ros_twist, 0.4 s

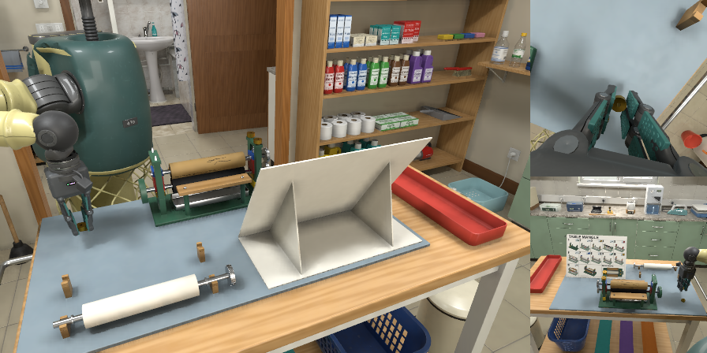R 590 -415 932, 0 0 -100, -28 -96 0, 19. Base. Camera 1389 -724 1439, -54 70 -46, 79 61 0

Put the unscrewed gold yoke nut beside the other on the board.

twist: {linear: {x: -0.001, y: 0.000, z: -0.090}, angular: {x: 0.00, y: 0.01, z: -0.45}}
gripper: {position: 0.042}
cmd_vel: {linear: {x: 0.000, y: 0.000}, angular: {z: 0.000}}
